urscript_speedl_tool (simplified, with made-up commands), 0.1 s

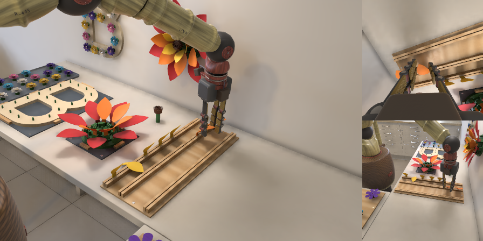R 127 581 943, 1 100 9, -80 7 -60, 35. Base. Camera 647, 3 51 86, 100 -6 0

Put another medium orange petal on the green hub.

speedl(in_tool([-0.030, 0.016, -0.108, -0.02, -0.02, -0.26]), a=5)
rq_move(189)
set_base([0.000, 0.000, 0.00])
